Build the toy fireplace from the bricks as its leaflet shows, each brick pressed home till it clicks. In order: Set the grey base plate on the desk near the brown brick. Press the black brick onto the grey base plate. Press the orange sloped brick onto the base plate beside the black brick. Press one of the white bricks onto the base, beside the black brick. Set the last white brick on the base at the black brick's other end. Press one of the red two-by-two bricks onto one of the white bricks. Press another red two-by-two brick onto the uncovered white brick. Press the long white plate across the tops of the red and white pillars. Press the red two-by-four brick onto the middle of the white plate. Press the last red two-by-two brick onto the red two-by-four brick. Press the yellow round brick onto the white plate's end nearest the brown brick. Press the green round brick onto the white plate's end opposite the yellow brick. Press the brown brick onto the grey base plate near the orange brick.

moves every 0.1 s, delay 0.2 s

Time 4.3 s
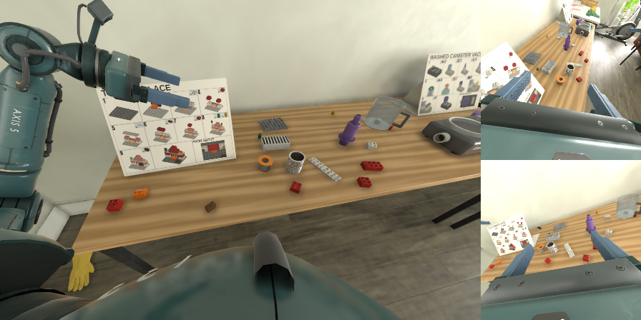C545 R609542298467522592594515531110e612590205 L466540342582544538540503409110e388573285

hold
R500497500 L500497500
R500491500e500491500 L500491500e500491500
R500486500e499485500 L500486500e500485499
R500485500e498484499 L500485500e500484498
R500491500e499491499 L500491500e500491499
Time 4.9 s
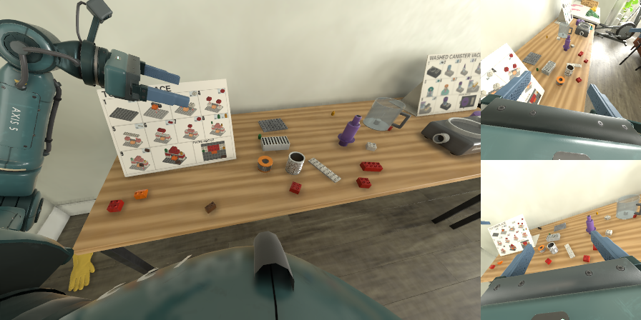C545 R609542298467521592594514531110e612590205 L466540342582544538540503409110e388573285

R500497500
L500500500
hold
hold
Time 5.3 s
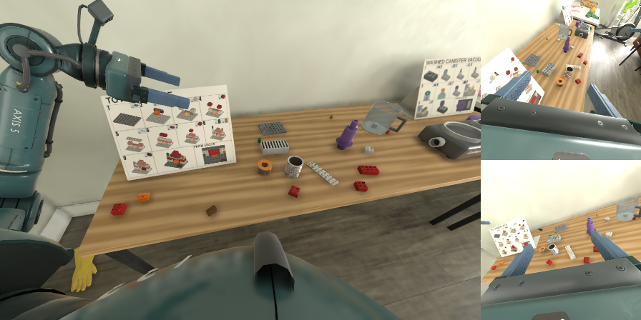C545 R609542298467522592594515531110e611591205 L466540342582544538540503409110e388573285

B500500501
B501498506
B504495516
B506492527
B509489538
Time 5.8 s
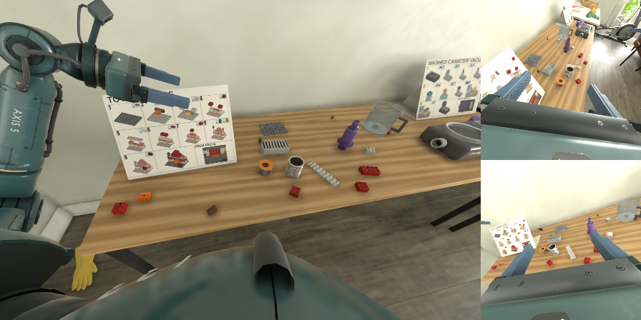C545 R609542298467521592594514531110e612591205 L466540342582544538540503409110e388573285

B511487547
B514485557
B515482565
B517480571
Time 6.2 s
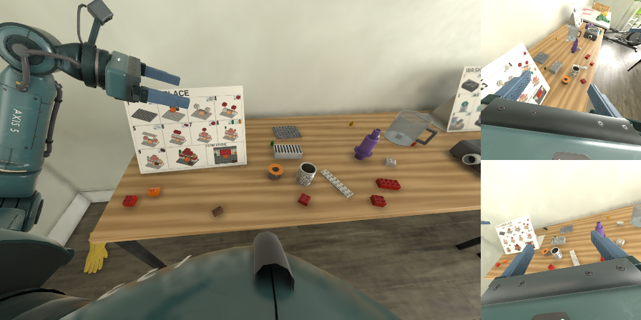C545 R609542298467522592594515531110e610591202 L466540342582544538540504409110e389573287

B518479575
B519479580
B520479581
B520478582
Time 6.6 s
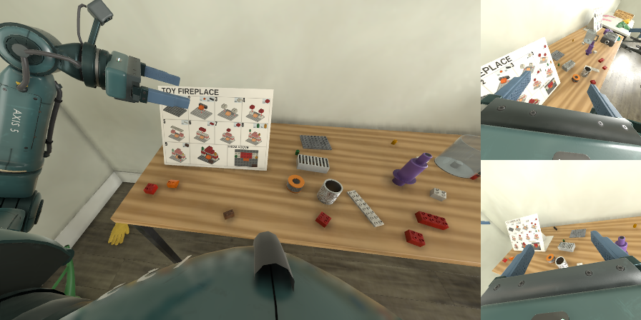C545 R609542298467522592594515531110e610590201 L466540342582544538540503409110e389573287

B520478581
B519478579
B517480574
B516481569
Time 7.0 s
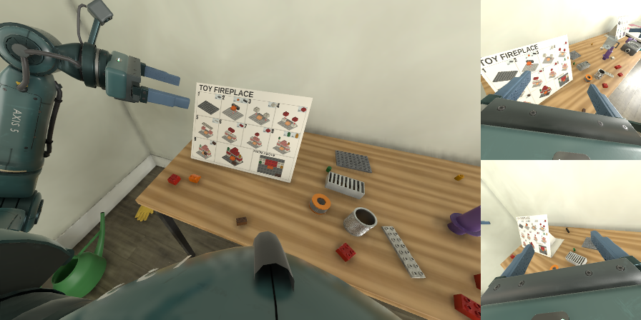C545 R609542298467522592594515531110e610590201 L466540342582544538540503409110e389573287

B515483562
B513485555
B511488546
B508490536
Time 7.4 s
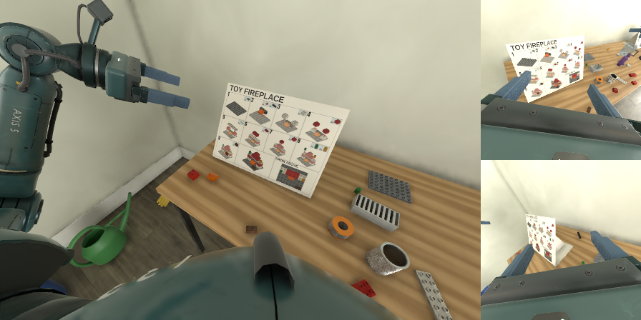C545 R609542298467522592594515531110e610590202 L466540342582544538540503409110e389573287

B505493525
B503496514
hold
hold
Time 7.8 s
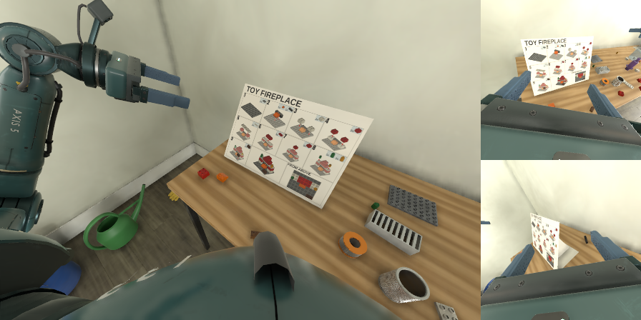C545 R609542298467522592594515531110e611590205 L466540342582544538540503409110e388573285

hold
hold
hold
hold
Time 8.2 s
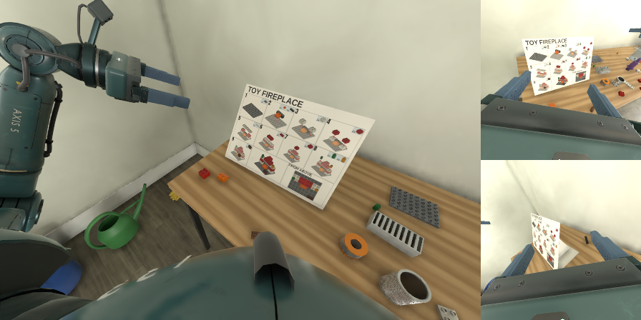C545 R609542298467522592594515531110e611591205 L466540342582544538540503409110e388573285

Re498506509
Re496512520
Re494514527
Re494513528
Re493512529
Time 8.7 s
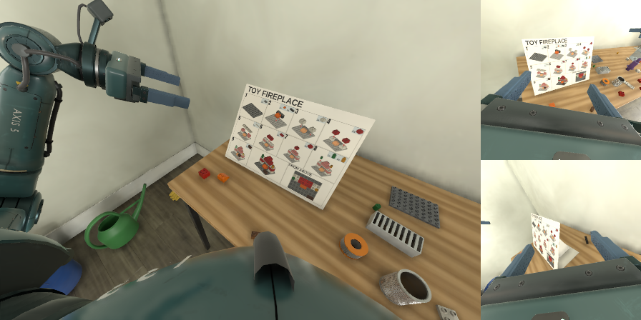C545 R609542298467521592594515531110e610594211 L466540342582544538540503409110e388573285

Re494510527
hold
hold
hold
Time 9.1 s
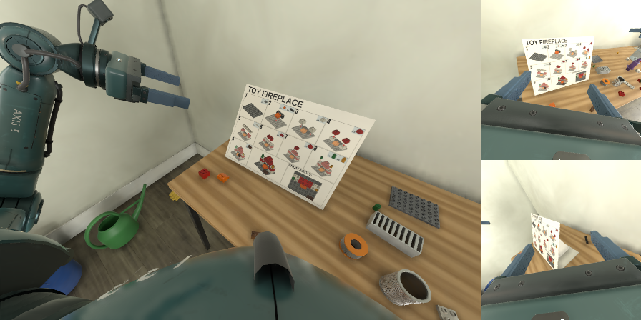C545 R609542298467521592594515531110e608598220 L466540342582544538540503409110e388573285

R506513504491500492500
R512526508481500483500
R515534510476499479500
R516536510476498478500
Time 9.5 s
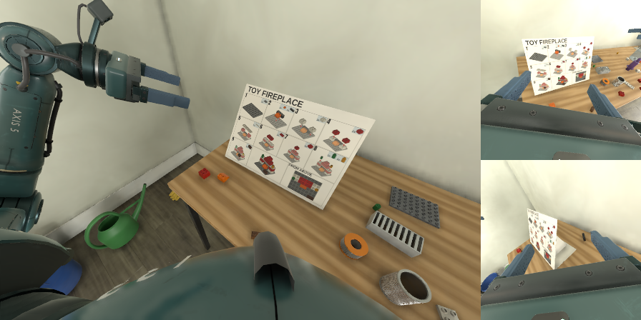C545 R612548299470537588595507529110e612594219 L466540342582544538540503409110e388573285

R519540511477496478500
R520542512477495479500
R521545513478493481500
R521546514480491483500
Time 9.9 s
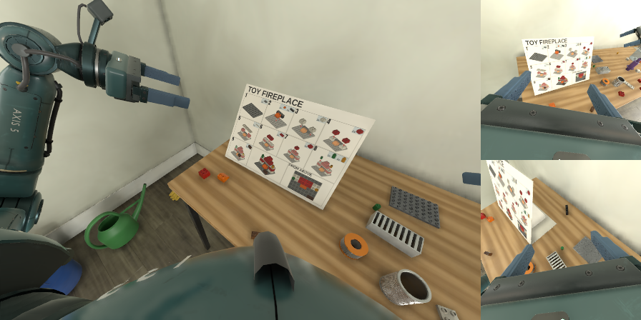C545 R618562304482568571594490534110e620583216 L466540342582544538540503409110e388573285

R521546514483490486500
R521546514484489489500
R519543513487490491500e512469512
R517538512489491493500e509475515
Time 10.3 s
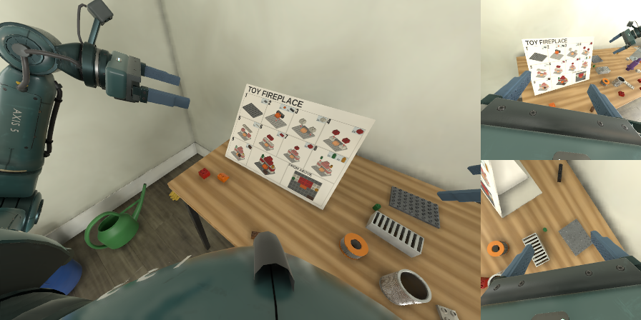C545 R628584310493589544583481552110e630565217 L466540342582544538540503409110e388573285

R516536512490491495500e505487521
R516533511489491496500e500504528
R515533511489491496500
R515535511486490496500
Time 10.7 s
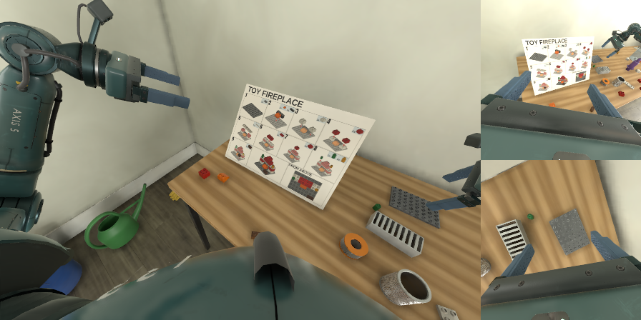C545 R635598315496595530575483564110e632558223 L466540342582544538540503409110e388573285

R516538512483489496500
R513533511484491497500
R509522508488494498500
R505511504493496498500
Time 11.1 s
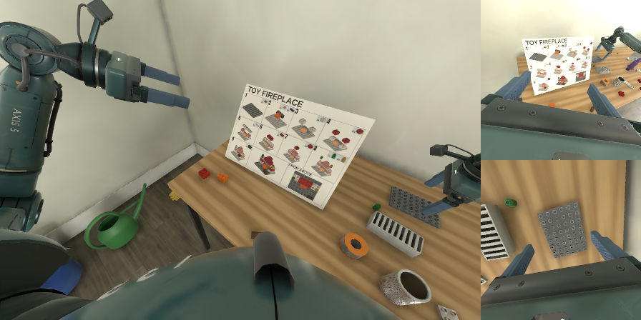C545 R641613319498600508564495577110e628567239 L466540342582544538540503409110e388573285

R502504501
hold
hold
R500501500
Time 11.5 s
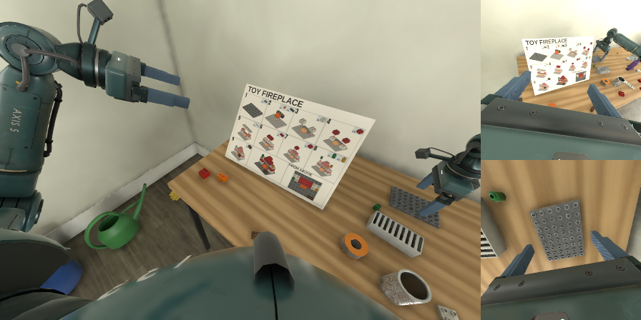C545 R643617321500600500560500580110e625569248 L466540342582544538540503409110e388573285

R500506500
R500511500501501500500
R500515500
R500516500
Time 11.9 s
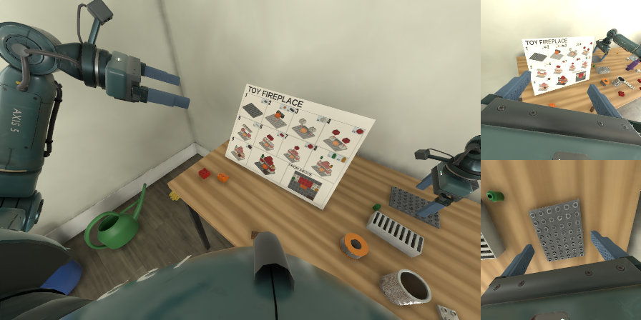C545 R643619321500600500560500580110e625570248 L466540342582544538540503409110e388573285

R499513500
R499510500
R500506500
hold
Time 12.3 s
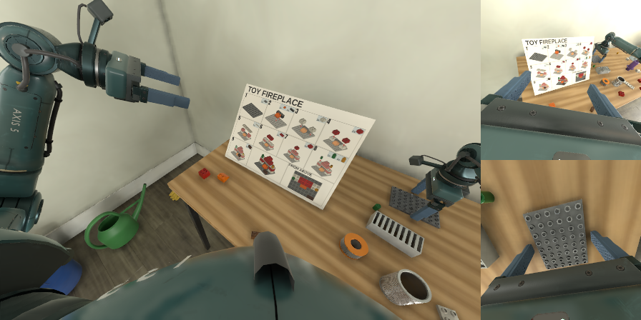C545 R643625321500600501561499580110e624572248 L466540342582544538540503409110e388573285

hold
hold
R500500500500500500460
R500500500500500500460
R500500500500500500460
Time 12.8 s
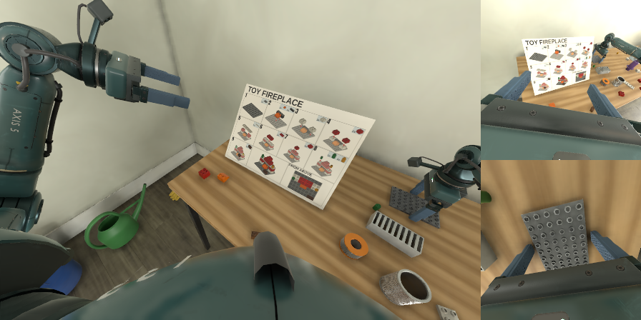C545 R643625321500600501561499580108e624572248 L466540342582544538540503409110e388573285

R500500500500500500460
R500500500500500500490
R500500500500500500490
R500500500500500500490
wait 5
Re504491499
Re507484498
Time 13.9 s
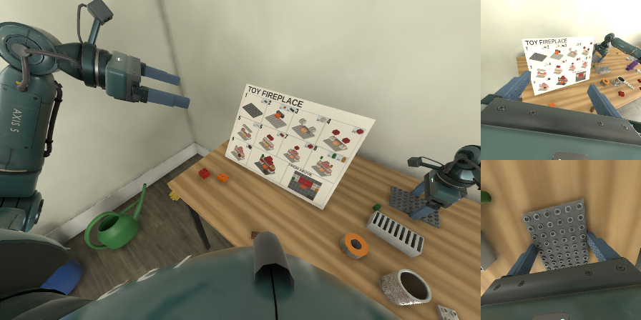C545 R643625321500600501561499580095e624572248 L466540342582544538540503409110e388573285

Re508482498
Re507484499
Re506484499
Re505485500
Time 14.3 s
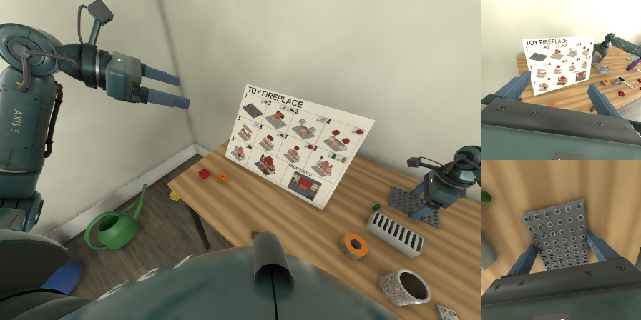C545 R643626321500600501561499580095e626567247 L466540342582544538540503409110e388573285

Re504486501
Re504485502
Re503486501
hold
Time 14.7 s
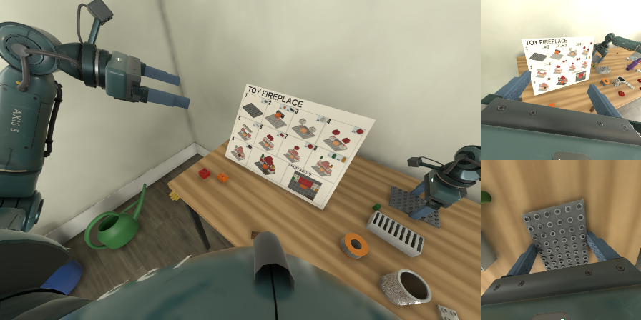C545 R643625321500600501561499580095e628561247 L466540342582544538540503409110e388573285

hold
hold
R499491500
R497481499
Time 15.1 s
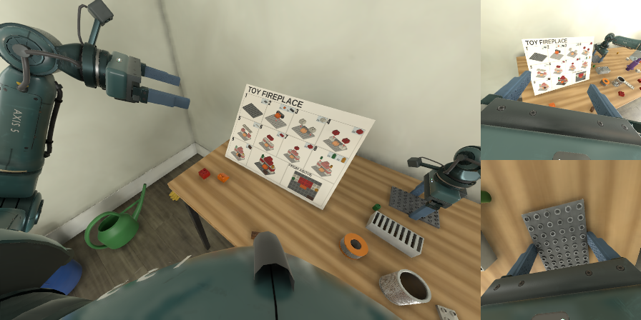C545 R643626321500600501561499579095e629557248 L466540342582544538540503409110e388573285

R487469497500499501500
R474463494
R467460493
R464460491
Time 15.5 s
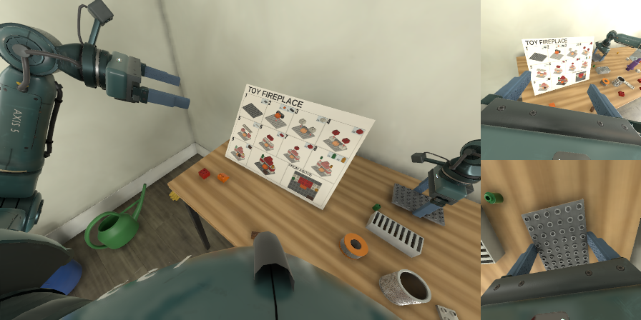C545 R641619320500600501560500580095e630555246 L466540342582544538540503409110e388573285

R463461491
R461463490500499501500
R460467489501499501500
R457471488502499501500
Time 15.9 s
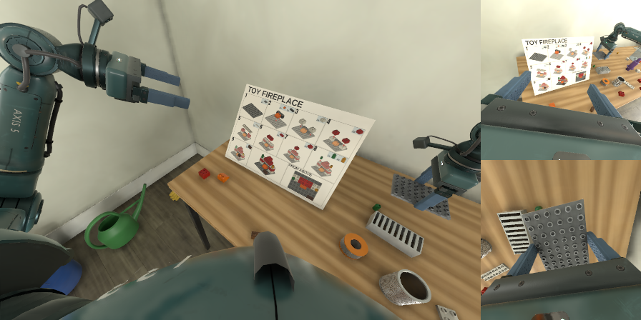C545 R626602316500600501560499580095e632550241 L466540342582544538540503409110e388573285

R455477486502500501500
R452481485502501501500
R451486485501502501500
R450488485501502501500e498498511
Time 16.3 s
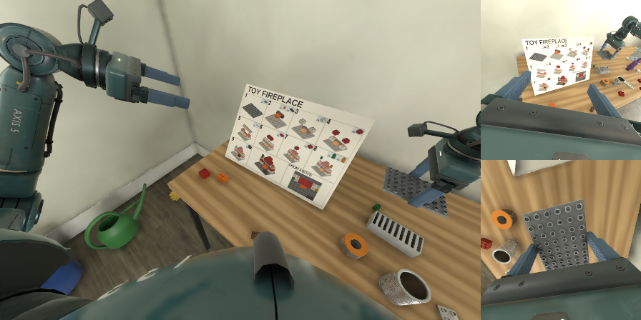C545 R606589310499600504559497581095e633547239 L466540342582544538540503409110e388573285

R449491485501503501500
R449493485500503500500
R449496485499503500500
R449500485499502499500
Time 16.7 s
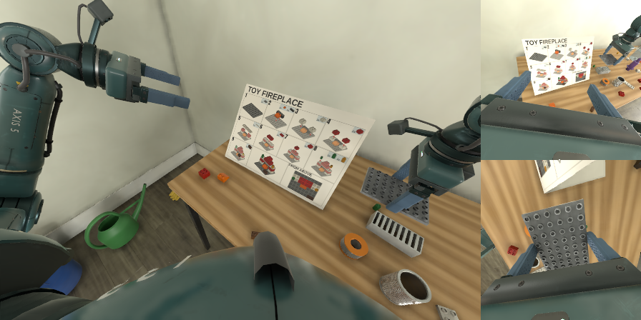C545 R585584304499600506562496578095e631548246 L466540342582544538540503409110e388573285

R450508485499501499500
R453515485498500498500e482504538
R459526486497500499500e482505532
R464535487e482513525
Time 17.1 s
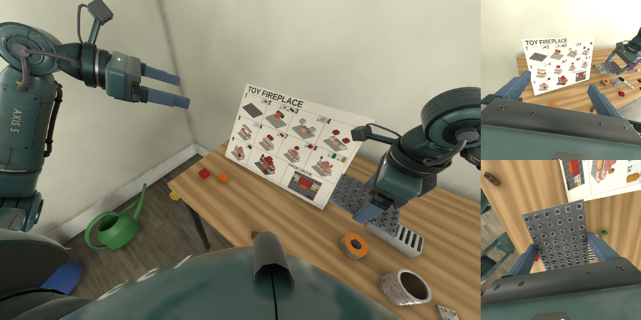C545 R563585297500600504564496577095e625551261 L466540342582544538540503409110e388573285

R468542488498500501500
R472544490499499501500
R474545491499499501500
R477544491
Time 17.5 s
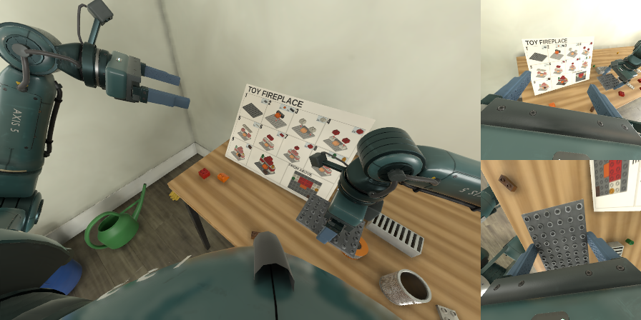C545 R548600292501600501564498577095e618559270 L466540342582544538540503409110e388573285

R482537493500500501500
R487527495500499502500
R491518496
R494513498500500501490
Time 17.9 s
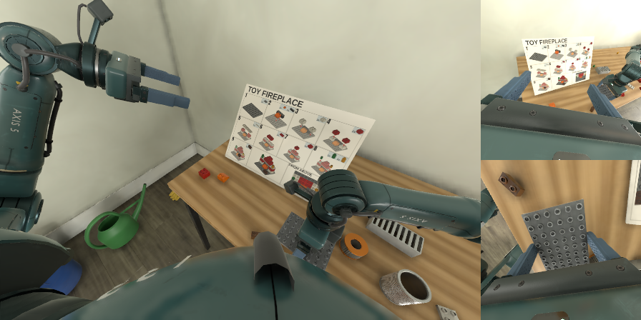C545 R540617288500600500563499578095e612569272 L466540342582544538540503409110e388573285

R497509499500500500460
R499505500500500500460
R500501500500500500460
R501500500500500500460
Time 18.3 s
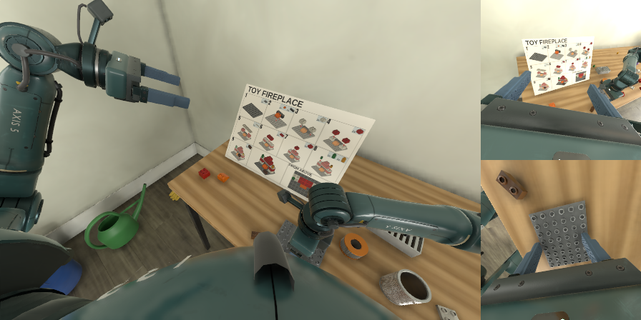C545 R538622288500600500563500578073e611571272 L466540342582544538540503409110e388573285

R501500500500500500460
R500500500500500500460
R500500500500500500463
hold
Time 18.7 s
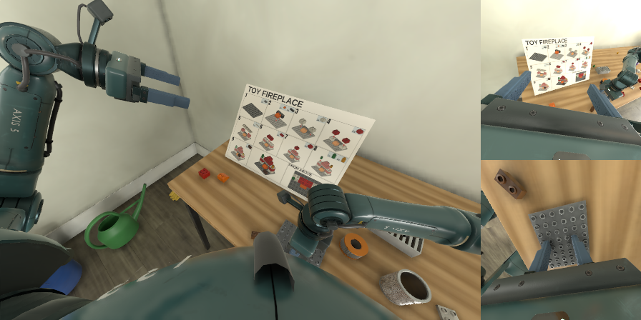C545 R538623288500600500563500578032e611571272 L466540342582544538540503409110e388573285

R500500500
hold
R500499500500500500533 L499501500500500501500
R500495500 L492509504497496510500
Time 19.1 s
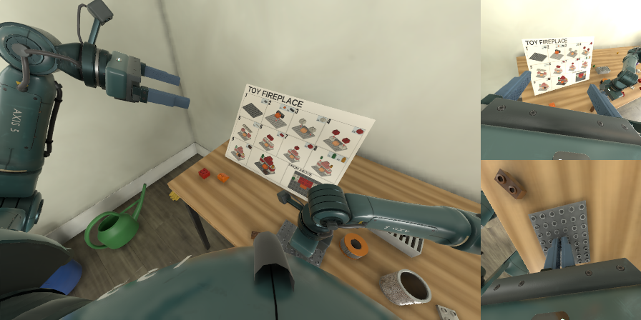C545 R538623288500600500563500578000e611571272 L466540342582544538540503409110e388573285

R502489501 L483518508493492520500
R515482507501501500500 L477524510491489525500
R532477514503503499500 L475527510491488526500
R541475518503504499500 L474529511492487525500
